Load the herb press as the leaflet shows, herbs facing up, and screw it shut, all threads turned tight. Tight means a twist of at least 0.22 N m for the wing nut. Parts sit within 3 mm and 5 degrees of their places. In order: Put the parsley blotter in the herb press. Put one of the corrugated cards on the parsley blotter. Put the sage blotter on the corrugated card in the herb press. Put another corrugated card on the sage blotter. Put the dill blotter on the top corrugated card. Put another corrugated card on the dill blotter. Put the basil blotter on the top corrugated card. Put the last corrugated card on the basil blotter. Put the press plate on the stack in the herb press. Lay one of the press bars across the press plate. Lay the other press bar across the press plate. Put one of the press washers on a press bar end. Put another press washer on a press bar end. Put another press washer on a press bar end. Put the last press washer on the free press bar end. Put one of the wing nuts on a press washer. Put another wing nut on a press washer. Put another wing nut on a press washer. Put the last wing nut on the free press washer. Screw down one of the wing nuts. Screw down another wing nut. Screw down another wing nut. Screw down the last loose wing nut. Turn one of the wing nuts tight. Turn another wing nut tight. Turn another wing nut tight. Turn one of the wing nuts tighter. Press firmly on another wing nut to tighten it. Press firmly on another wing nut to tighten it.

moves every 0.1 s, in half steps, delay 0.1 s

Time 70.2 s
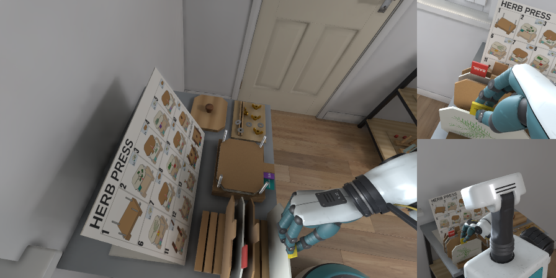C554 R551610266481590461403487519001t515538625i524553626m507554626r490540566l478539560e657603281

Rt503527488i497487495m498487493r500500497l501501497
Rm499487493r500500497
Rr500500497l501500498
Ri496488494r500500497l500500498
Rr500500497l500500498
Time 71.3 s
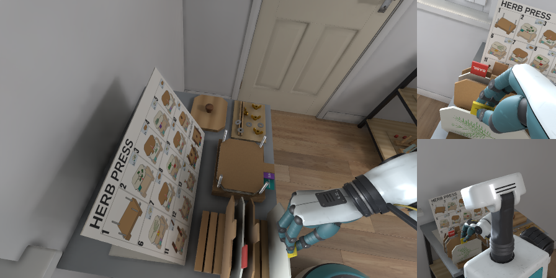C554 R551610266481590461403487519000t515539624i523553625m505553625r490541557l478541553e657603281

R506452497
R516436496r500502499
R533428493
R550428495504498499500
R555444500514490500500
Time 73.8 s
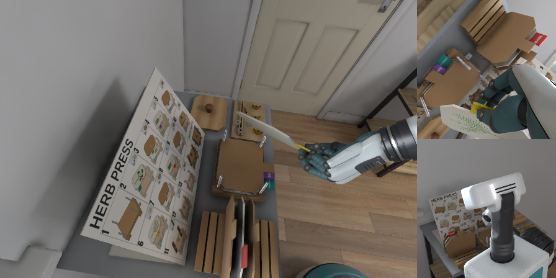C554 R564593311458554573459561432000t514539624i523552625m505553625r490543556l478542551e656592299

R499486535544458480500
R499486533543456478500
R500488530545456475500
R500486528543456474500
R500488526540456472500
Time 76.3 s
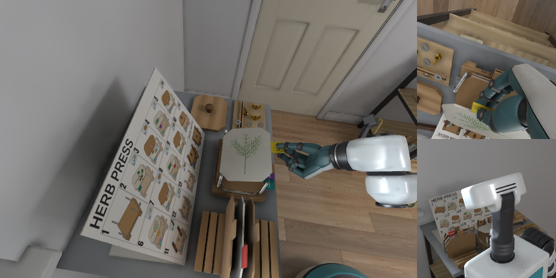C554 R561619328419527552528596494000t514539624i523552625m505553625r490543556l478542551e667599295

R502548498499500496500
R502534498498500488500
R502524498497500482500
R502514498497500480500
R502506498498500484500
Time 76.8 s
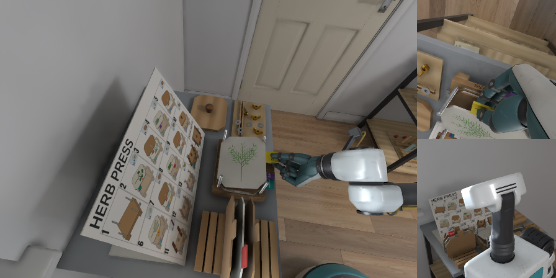C554 R561631328421533552534594493000t515539624i523553625m505553625r490543556l478542551e665601290

R500500498499500490500t502526488
hold
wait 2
Rt501513495i498493497m500494496
Rt500499500i500499500m500499500
Rt500498500i500502500m500502500
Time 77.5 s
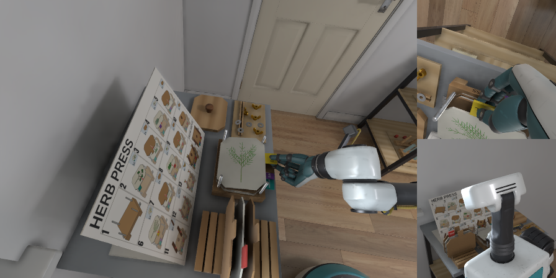C554 R561632328424539552541591492000t515540624i523554625m505553625r490543556l478542551e662601289

Rt500496500i500504500m500504500
Rt500494500i500506500m500507500r500499502l500499501
Ri500505500m500506500r500497503l501497503
Rt500497500r500499505l500499504
Rm501503500r500499503l500499503
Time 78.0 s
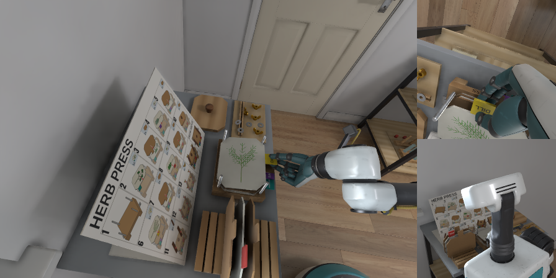C554 R561632328424539552541591492012t515533624i524561626m506559625r490542558l478540552e662601289

R502498498r500500502l500501504
Ri500499500r500499505
Rm501503501
Rr500499503l500500501
Rm500503501r500500502
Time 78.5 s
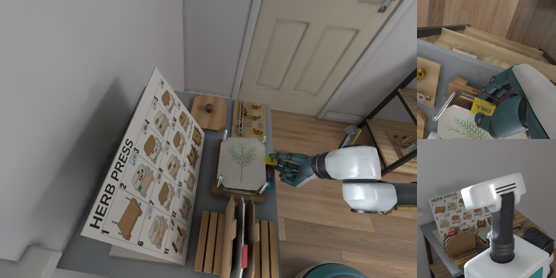C554 R561632328424539552541591492013t515532624i524561626m507560625r490540564l478540558e662601289

hold
R506498497m500504501l501500501
R512498496m500504501
R522494495l501499501
R528486496
R533468493498502502500m500498500
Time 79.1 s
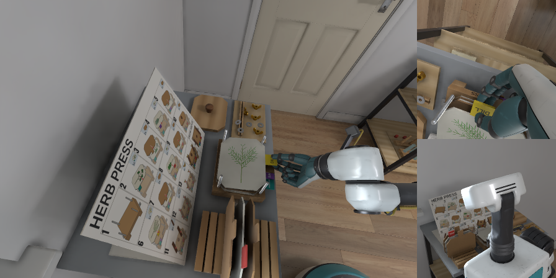C554 R563633328424540552541591491015t515532624i524561626m507563626r490540566l479540559e664601290

R535452491495508505500
R522448487486520512500
R508456483476534519500
R491470479467546525500
R481482476462554530500
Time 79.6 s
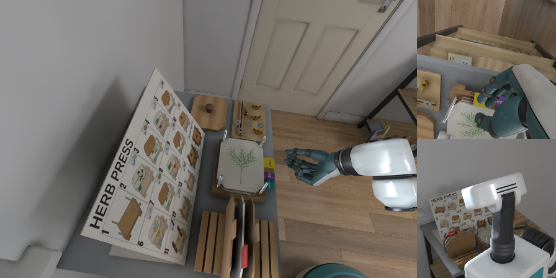C554 R570623325428539558532592478014t515532624i524561626m507561626r490540567l479539559e670598297

R476490473458556530500
R473490469456558530500
R473490465454558529500
R475488463453556527500
R472486460451556525500
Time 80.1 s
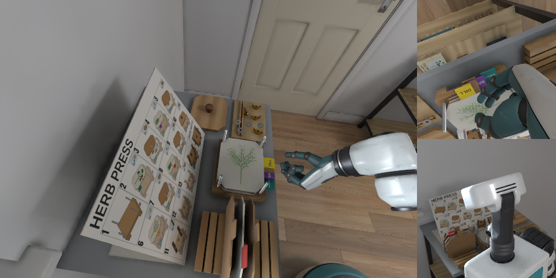C554 R565621319450548573488579440014t515532624i524561626m507561626r490540567l479539559e663598294

R472486458449556523500
R470484456448556521500
R469480454448556519500
R469478450446554518500
R466476448444554516500
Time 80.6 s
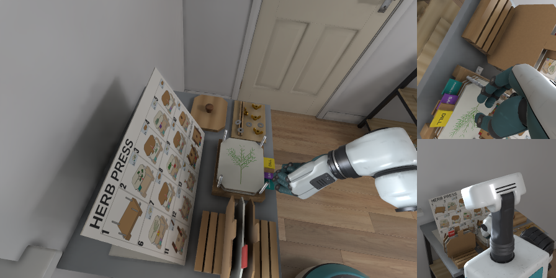C554 R558619309474572565442542430014t515532624i524561626m507561626r490540567l479539559e656598290

R464472448443552514500
R464468446443552514500
R464466445443552512500
R464460445441550510500
R462456445439548509500
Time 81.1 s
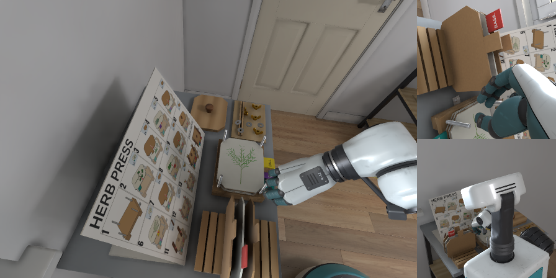C554 R549613294487594531411503455014t515532624i524561626m507561626r490540567l479539559e648597286

R462452445436548507500
R462448445436548505500
R462448447438544503500
R467460454444538502500
R472476461452530501500
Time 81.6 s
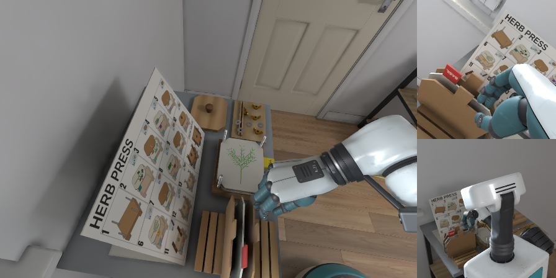C554 R539602279485597482401485499014t515532624i524561626m507561626r490540567l479539559e641595282

R484494474468520501500
R492506487484512500500
R499508494494504501500
hold
hold
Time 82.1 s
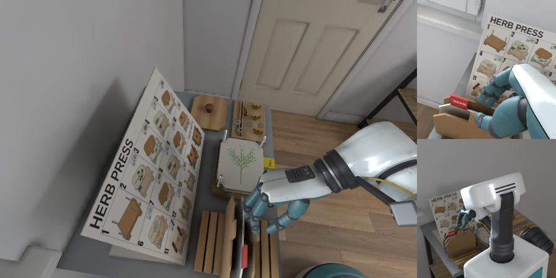C554 R534600272480590461403487519014t515532624i524561626m507561626r490540567l479539559e640595279

hold
hold
R502508498500502500500
R502520498
R504534497
R504538497
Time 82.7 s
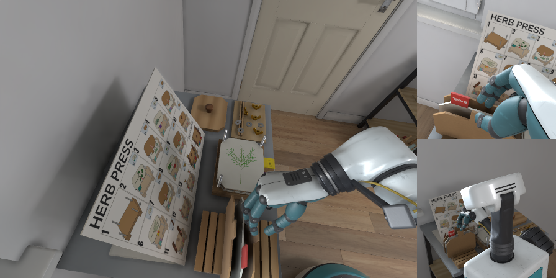C554 R534603272480590461403487520014t515532624i524561626m507561626r490540567l479539559e641596279

R502532498
R502518498500500500500
R502506498
hold
hold
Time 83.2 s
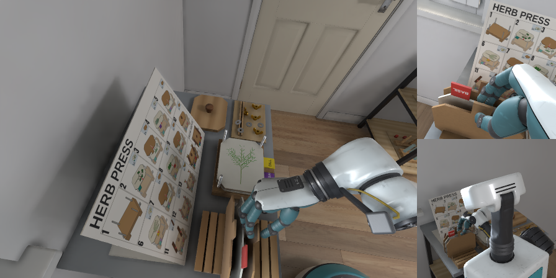C554 R534610272480590461403487520014t515532624i524561626m507561626r490540567l479539559e643597278

hold
Rt500504500i500494500m500494500
hold
Rt500504500i500494499m500494499
Rt500504500i500494499m500494499
Rt500504500m500495500
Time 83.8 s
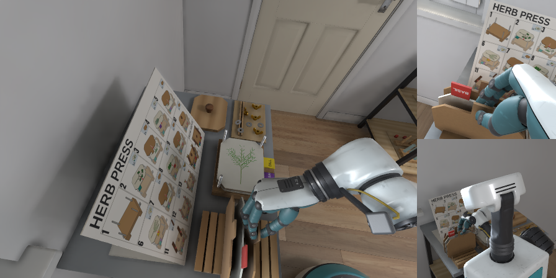C554 R534610272480590461403487520003t515536624i524554625m507555625r490540567l479539559e643597278

Rt500503499i500499500m500499500
Rt501511496i498497498m499497497r500500498l500500499
Rt502519492i498493496m499493495r500500497l500500497
Rt502520492i498491496m499491495r500500497
Ri498490496m499490495r500500497l501501497
Rr500500497
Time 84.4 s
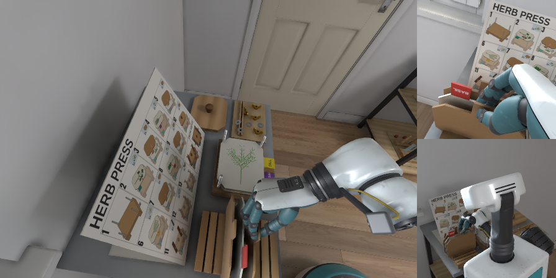C554 R534610272480590461403487520000t515539624i524553625m506553625r490540563l479539556e643597278

Rr500500497l501501498
Rr500500497l500500498
R502494498
R502486498r500501497l500500498
R504472497
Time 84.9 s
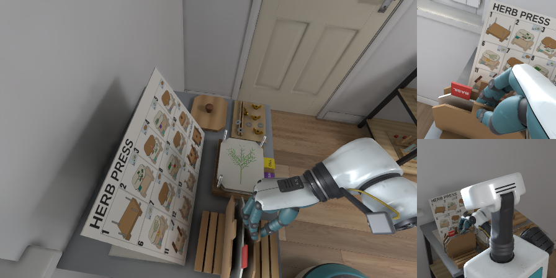C554 R534610272480590461403487520000t515539624i524553625m506553625r490540559l479540553e643597278

R508452497
R516434496r500501499l500501499
R534422495
R552420495504498499500
R559418500514492500500r499501499
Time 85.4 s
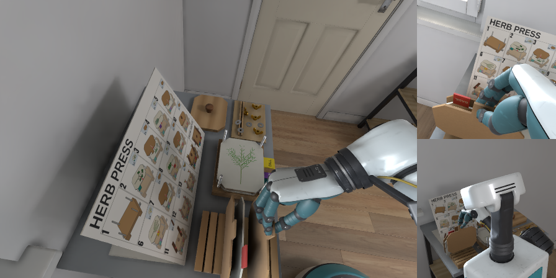C554 R538596272480590461403487520000t515539624i524553625m506553625r490541557l478541551e642596281

R554414509524484501500
R541416520538474501500
R529422530549468501500
R521440535553464501500
R517458538554462498500
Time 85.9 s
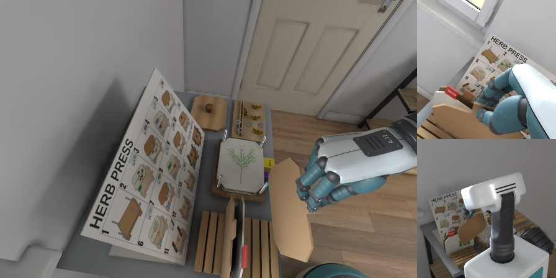C554 R549577278484598486401483497000t515539624i524553625m506553625r490542556l478542551e639590289

R518474540556462498500
R518484542554462498500
R518494542554460496500
R518498542554460494500
R518504540553460492500
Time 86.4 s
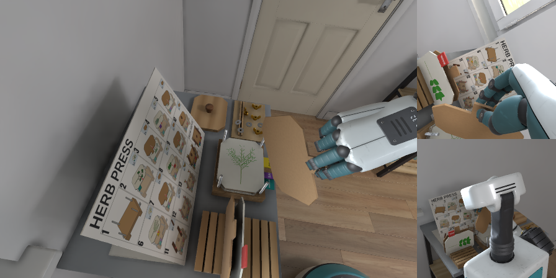C554 R553572290483595528409496458000t515539624i524553625m506553625r490542556l478542551e636585291

R516506538551460491500
R516510540551460491500
R516512540551458489500
R515514538551458489500
R513514537551458487500
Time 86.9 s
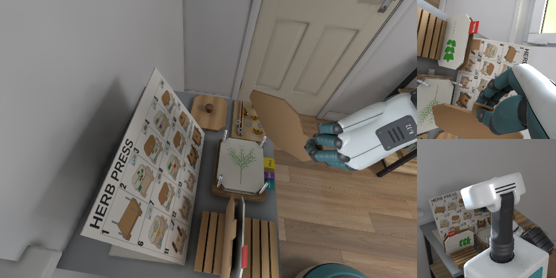C554 R557575302474576560430528434000t515539624i524553625m506553625r490542556l478542551e638585293

R513516535548456485500
R513518535548456483500
R511520533548456483500
R510520531548456481500
R510520529546456479500
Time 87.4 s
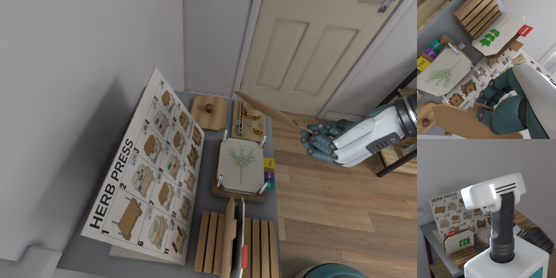C554 R558579312457552574463565433000t515539624i524553625m506553625r490542556l478542551e643588295

R510520527545456477500
R510522525543456478500
R509522523543456476500
R509522521543456474500
R509524519541456474500
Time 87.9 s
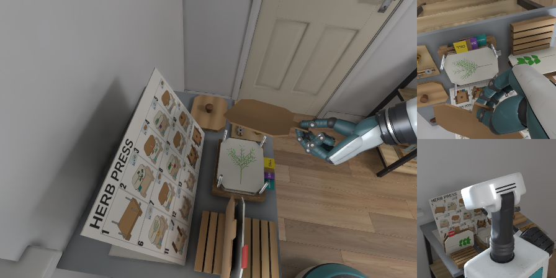C554 R560585320437534570502590457000t515539624i524553625m506553625r490542556l478542551e649591296

R508524517539456472500
R506522515535460475500
R505514509525470480500
R505510505518482487500
R502502502509490493500
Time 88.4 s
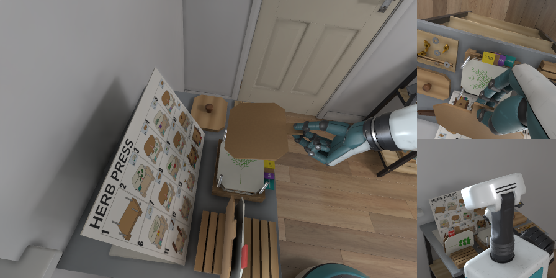C554 R561591323422531555530595490000t515539624i524552625m506553625r490542556l478542551e654593297

R502500498504496497500
hold
hold
R502496498500500500500
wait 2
R500512498500500498500
R498528498
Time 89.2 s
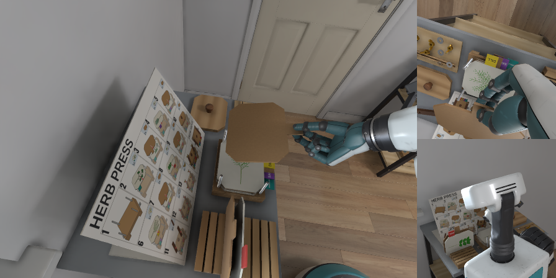C554 R561591323421531554532594493000t515539624i524552625m506553625r490542556l478542551e655593297

R498552500497502496500
R498568500495502495500
R500576500
R500572498
R502566498
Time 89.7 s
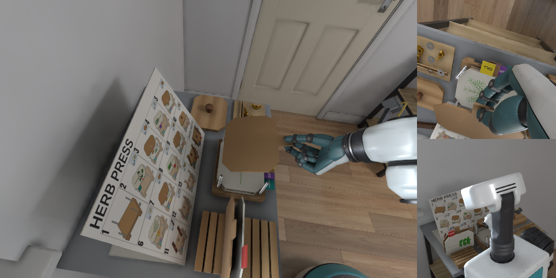C554 R560606324423535554536593491000t515539624i524552625m506553625r490542556l478542551e657597293

R502562498
R502560498501500504500
R502556498
R504550497501500504500
R504544497501500504500
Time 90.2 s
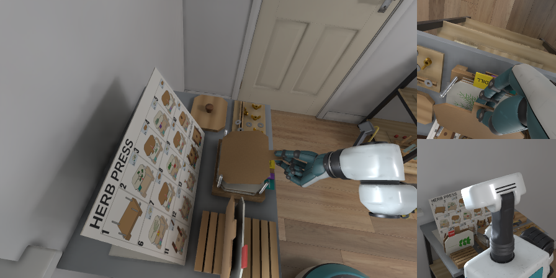C554 R560623324423534554534594491000t515539624i524552625m506553625r490542556l478542551e662601289

R504536497500500500500
R504528497499500494500
R502518498499500490500i497489496m499492496r500501499
R502510498499500490500
hold
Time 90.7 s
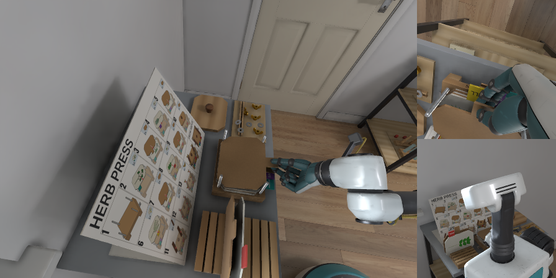C554 R561632324423535554536593491000t515539624i524553625m506553625r490542556l478542551e663603286

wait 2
Rt501509497i499494498m500496498
Rt501500500i500499500m500499500
Rt500498500i500502500m500502500
Rt500496500i500504500m500504500
Rt500495500i500509500m500507500r500499502l500499502
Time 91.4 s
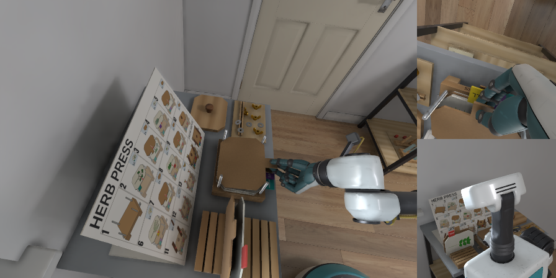C554 R561633324424538554538592490003t515537624i523555626m505554625r490543556l478542551e662603285

Rt500495500i500506499r500497503l500499504
Rt500498500m501504500r500498506l500499503
Rm501504501r500499504l501499505
Rm501505501
Rr500500502l501499504
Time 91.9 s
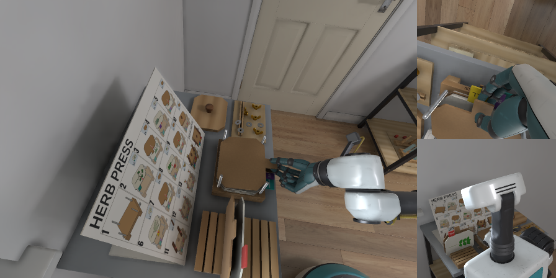C554 R561633324424537554538592490013t515532624i523562625m506559624r490540562l478540557e662603285

Rm501505501r500500502l500500502
Ri500499501m501505502r500500502
Rr500500502l500500501
Rr500500502
Rm500504501
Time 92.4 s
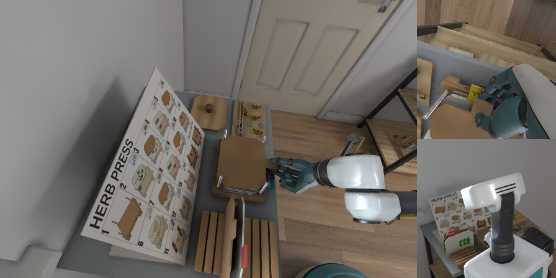C554 R561633324424538554538592490014t515532624i523561626m507561625r490540565l478539560e662603285

hold
hold
R506498497m500504501
R512498496
R522494497
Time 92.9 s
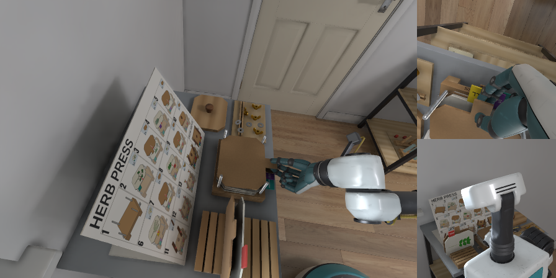C554 R561633324424538554539592490014t515532624i523561626m507562625r490540566l478539560e662603285

R528488496
R533470493498502502500m500498500
R533456489495508505500m500497499
R522450485488520512500m500497499
R505458481478532517500
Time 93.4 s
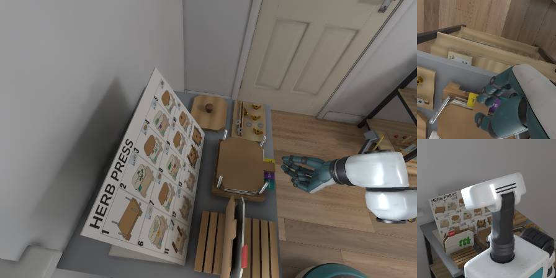C554 R569627322426537555536592486014t515532624i523561626m507562625r490540566l478539560e669602290

R489472477467544525500
R476486475460552530500
R469492470458556530500
R469494466456558529500
R468492462453556527500
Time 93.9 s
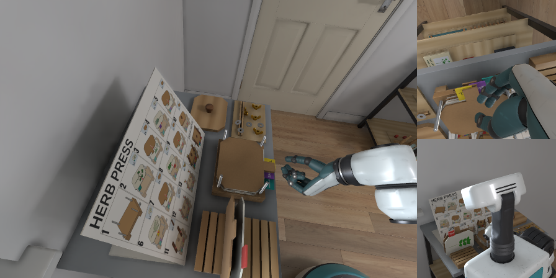C554 R565622317444542571501586449014t515532624i523561626m507562625r490540566l478539560e664601290

R468492460453556527500
R466488456451556525500
R465486454451556523500
R465484450448554521500
R462484447448554519500
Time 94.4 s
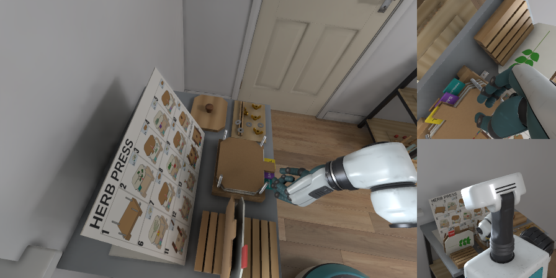C554 R557621307469564570453554430014t515532624i523561626m507562625r490540566l478539560e655601284

R462478445446554520500
R460474443446554518500
R459470441444552516500
R457468439443550514500
R457464437441550512500
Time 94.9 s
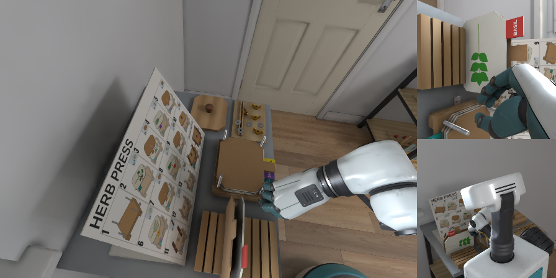C554 R547617291485589543417513445014t515532624i523561626m507562625r490540566l478539560e646599278

R457458437441550510500
R457454437441548508500
R457448435438546507500
R457444435436544505500
R457444437436544503500
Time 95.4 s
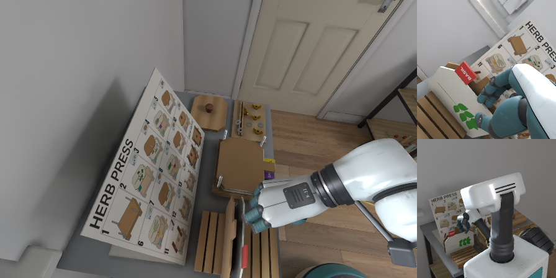C554 R535607274487599497402487486014t515532624i523561626m507562625r490540566l478539560e637596271

R462456445444538502500
R469472454454532500500
R479492469468522501500
R491504481482510501500
R499508492494504501500
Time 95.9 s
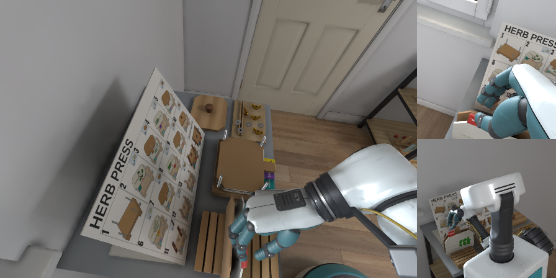C554 R527600261481591462403487518014t515532624i523561626m507562625r490540566l478539560e632593266

hold
hold
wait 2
R502508498
R504520497498500500500
R504532497
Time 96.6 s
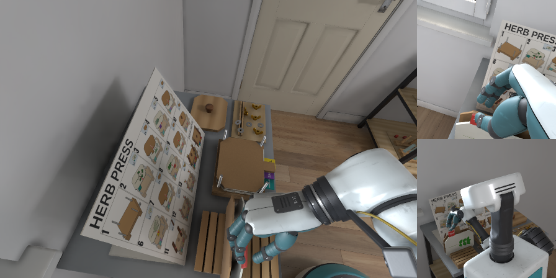C554 R526601261480590461403487520014t515532624i523561626m507562625r490540566l478539560e632594266

R504536499
R502530498
R502518498
R502506498
hold
